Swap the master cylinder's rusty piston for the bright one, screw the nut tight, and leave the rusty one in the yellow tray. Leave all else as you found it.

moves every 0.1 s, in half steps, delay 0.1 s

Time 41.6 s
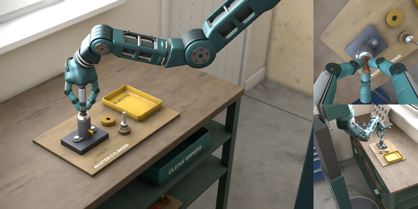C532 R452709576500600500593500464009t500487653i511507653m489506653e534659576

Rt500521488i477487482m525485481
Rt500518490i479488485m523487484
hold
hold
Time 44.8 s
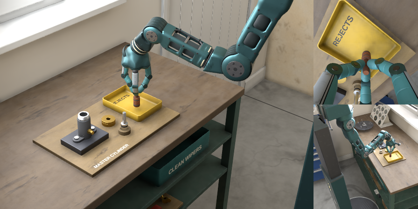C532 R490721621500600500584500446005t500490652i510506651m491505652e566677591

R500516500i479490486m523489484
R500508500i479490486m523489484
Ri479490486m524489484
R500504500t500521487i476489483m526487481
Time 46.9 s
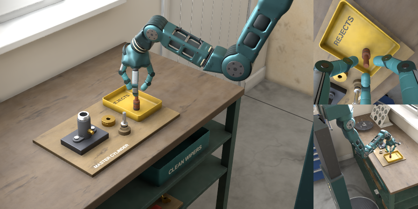C532 R490716620500600500584500446033t500475652i522513652m479512652e565677591

R489464458
R481476431500502500500
R475490412
R476502408
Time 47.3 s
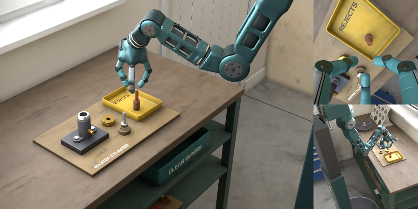C532 R487710609500600500584500445033t500475652i522513652m479512652e563676589

R478512417
R482516433
R486518450
R492518469500502500500
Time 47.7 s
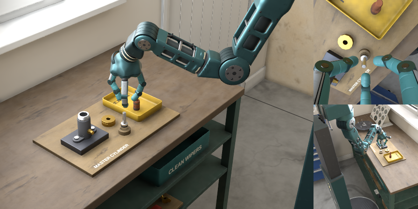C532 R483713593500600500584500445033t500475652i522513652m479512652e561676583

R494516483
hold
R500502500
hold
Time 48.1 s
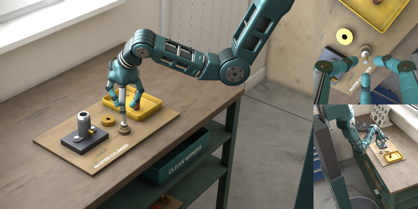C532 R482715589500600500583500445033t500475652i522513652m479512652e560676581

hold
R500516498t500503500i498499500m503498500
R501532496t500504500i497498500m504498500
R501536496t500504500m504498500
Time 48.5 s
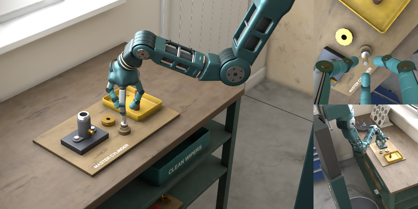C532 R482718589500600500583500445030t500477652i521512652m480512652e560676581

R500534498t500504500i497498500m504498500
R500526500t500504500i497498500m504498500
R500514500t500504500i497498500m504498500
R500506500t500504500i497498500m504498500
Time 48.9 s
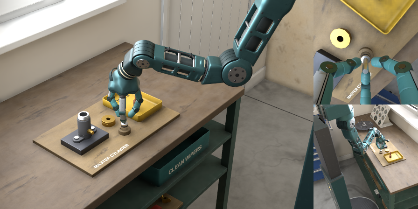C532 R482724589500600500583500445020t500482652i517510652m484509652e562676581

Rt500504500i497498500m504498500
Rt500504500i497498500m504498500
Rt500504500i497498500m504497500
Rt500505500i497498500m505497500
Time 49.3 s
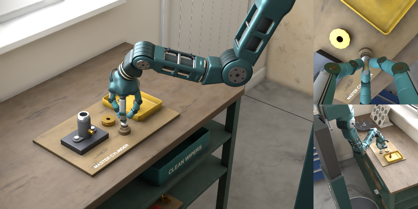C532 R482725589500600500583500445011t500487652i514508652m489507653e562676581

Rt500501500i496498501m503498500
Rt500504497i495497497m507496496
Rt500514492i483490489m519489487
Rt500519489i478487484m524486482
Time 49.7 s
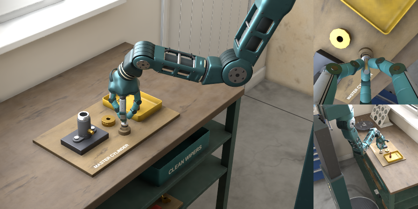C532 R482725589500600500583500445007t500488652i512507652m491505653e562676581

Rm523487483
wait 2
R500482500
R500462500
R492442497
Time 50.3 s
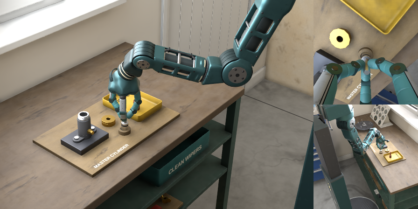C532 R482723589500600500583500445005t500490652i511507652m491505652e562676581

R481430491
R462424485500498500500
R446426479t500519488i476486482m525485480
R435436473t500522486i474484479m528484477
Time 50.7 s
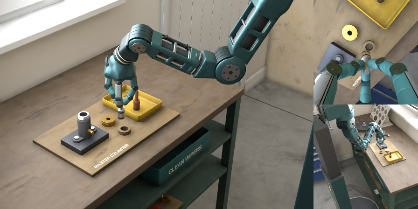C532 R478709587499600500584501445005t500490652i511507652m491505652e555673580

R429444471t500524484i471483476m530482474
R429458469t500521487i474484480m528484478
R431470471t500516491i479488486m522487484
R441488474t500518490i478487484m523486482
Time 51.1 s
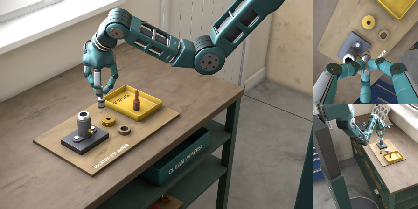C532 R463697581500600500584500445005t500490651i511506651m492505652e539663577

R454502480t500520488i475485481m526485479
R471512488t500523486i473484478m529483476
R487516494t500524484i471483476m530482474
R496512498t500521487i474484480m528484478
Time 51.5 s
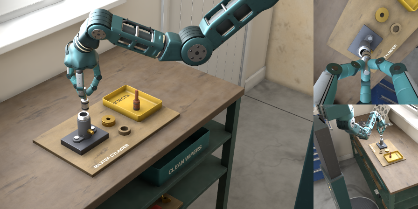C532 R453697576500600500584500445005t500490651i511506651m492505652e531656575

Rt500516491i479488486m522487484
hold
hold
hold
R498502500
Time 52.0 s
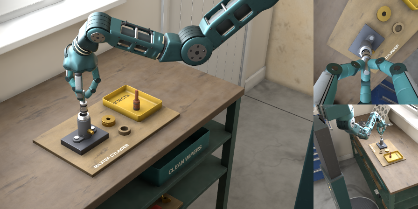C532 R452698576500600500584500445005t500490652i511506651m491505652e531656574

R498504498
R498508498
R500510498
R500510500
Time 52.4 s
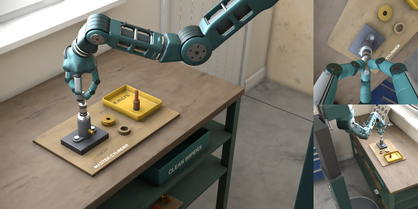C532 R452700575500600500584500445005t500490652i511506651m491505652e531656574

R500510500
R500510500
R500510500
R500510500
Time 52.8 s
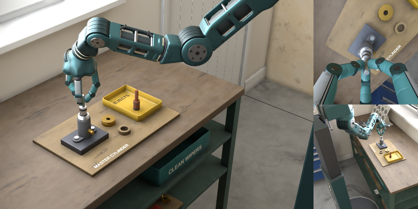C532 R452702575500600500584500445005t500490652i511506651m491505652e531656574

R500510500
R500510500
R500510500
R500510500
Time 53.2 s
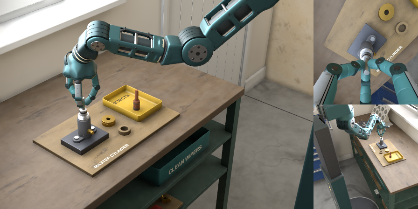C532 R452704575500600500584500445005t500490652i511506651m491505652e531657574

R500508500
R500508500
R500510502
R500510502
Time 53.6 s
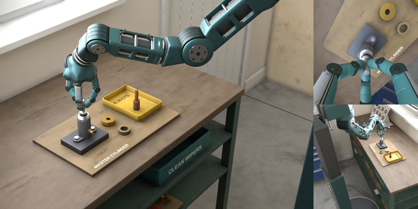C532 R452706575500600500584500445005t500490652i511506651m491505652e531657574

R502510500
R502510500
R500510500
hold
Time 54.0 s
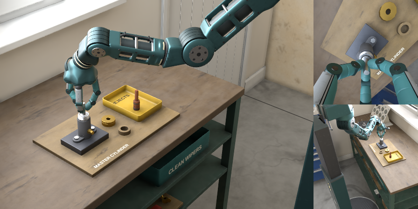C532 R452709575500600500584500445005t500490652i511506651m491505652e532657574

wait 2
Rt500509496i489493494m512493493
Rt500499500i499500500m501500500
R500500500i501500500m499500500
Rt500499500i501501500m499501500
Rt500499499i501501499m499501499
R500500500t500498499i502501499m498501499
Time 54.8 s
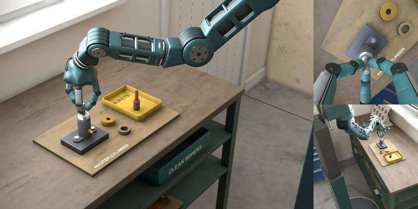C532 R452709575500600500584500445010t500487652i513508652m490506653e532657574

Rt500490500i508505500m490506500
Rt500486501i512507501m487508500
R500494500t500483501i515509501m484509500
R500484500t500483500i516509500m484509500
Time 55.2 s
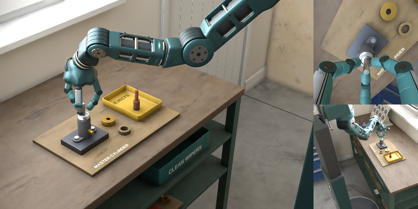C532 R452709575500600500584500445033t500475652i522513652m479512652e532657574

R500468500t500485500i513508500m486508500
R500452500i507504500
R505450509
R515458522500496500500
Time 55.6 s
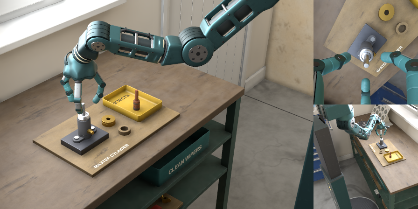C532 R452703575500600500584500445065t500459652i536521652m465520652e531657574

R530482546498492498500
R545506570500490498500
R552534579500490500500
R551556575500490500500
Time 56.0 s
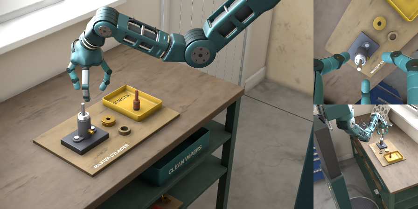C532 R458698585500600500586500449067t500458653i536521652m463521652e536661579

R541574560500492500500
R531584544500494500500
R519582529
R510572517
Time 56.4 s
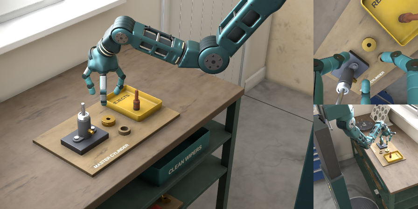C532 R467715599500600500589500455067t500458653i536521652m463521652e548670586

R505556509
R503540504
R502524500
hold
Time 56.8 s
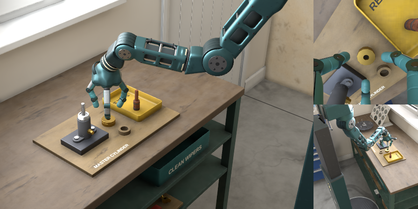C532 R468726601500600500589500455067t500458653i536521652m463521652e550671587

hold
R500502500500498500500t500501500
R500516500500490500500t500506500i495497500m505497500
R500528500500482500500t500512500i490494500m510494500
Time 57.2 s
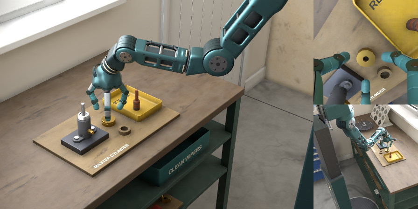C532 R468728601500600500590500456067t500458653i536521652m463521652e550671587

R502534500500486500500t500512500i490494500m510494500
R500532500t500505500i491495500m509495500
R500524500t500505500i496498500m504498500
R500514500t500501500i499500500m501500500
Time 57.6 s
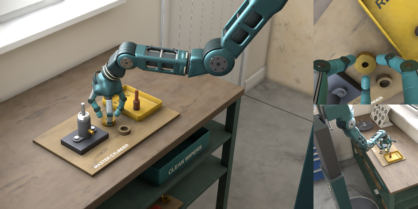C532 R468735601500600500593500464042t500470653i525514652m474515652e550671587

R500508500t500509497i490494496m510494496
Rt500516494i480489491m520489491
Rt500518492i477487488m523487488
Rt500517493i479488489m521488489
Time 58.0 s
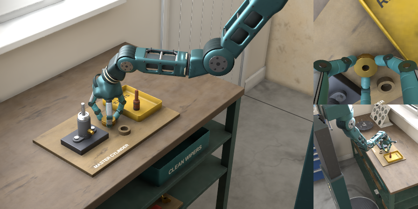C532 R468736601500600500593500464038t500473652i523514652m475514652e550671587

Rt500515494i481489491m520489491
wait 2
R500486500t500514494m519489491
R500468500
R497440496500498500500
R495418491500496500500
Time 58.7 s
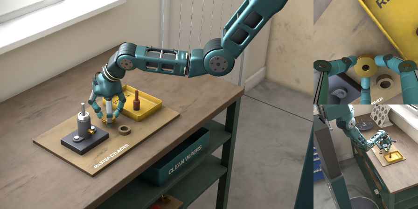C532 R468733601500600500593500464038t500473652i524514652m475514652e550671587

R488404480500494500500
R481400471500490500500
R471404460500486500500
R462412447500484498500
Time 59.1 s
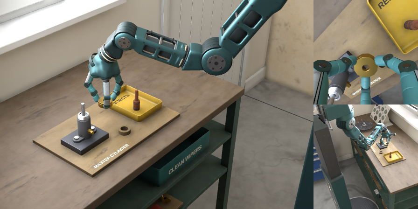C532 R466713597499600500595501468038t500473652i524514652m475514652e547669586

R458430438498480498500
R456448432498478500500
R460474438500482500500
R466496447500486500500
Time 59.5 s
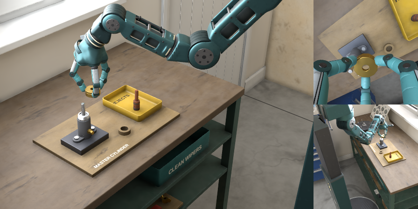C532 R457698584500600500598500482038t500473652i523514652m475514652e537662582

R480512467500490500500
R490518485
R496514498
hold
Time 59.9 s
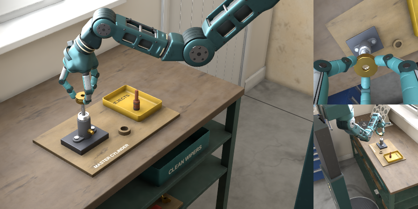C532 R452699576501600500599499490038t500473652i524514652m475514652e533659578

Ri481490491m520490491
Ri481490491m520490491
Ri481490491m520490491
R500502500i481490491m520490491
R500504500i481490491m520490491
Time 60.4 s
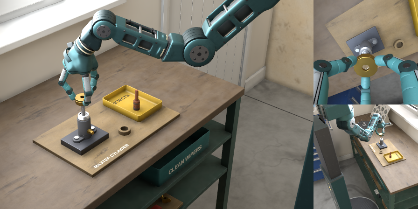C532 R452700576500600500599500490038t500473652i524514652m475514652e533659578

R500508500i481490491m520491491
R500510500500498500500i481490491m520491491
R500510500i480491491m520491491
R500510502i480491491m520491491
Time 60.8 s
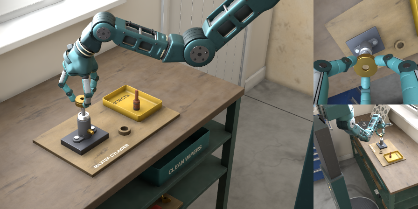C532 R452702576500600500600500490038t500473652i524514652m475514652e534659578

R502510502i480491491m520491491
R502510500i480491491m520491491
R500510500i480491491m520491491
R500510500i480491491m520491491
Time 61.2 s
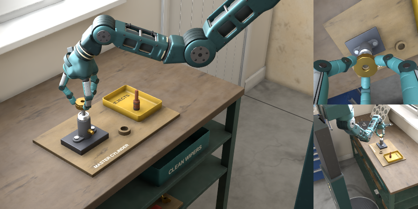C532 R452704576500600500600500490038t500473652i524514652m475514652e534660579

R500510500i480491491m520491491
R500510500i480491491m520491491
R500510500i480491491m520491491
R500510500i480491491m520491491
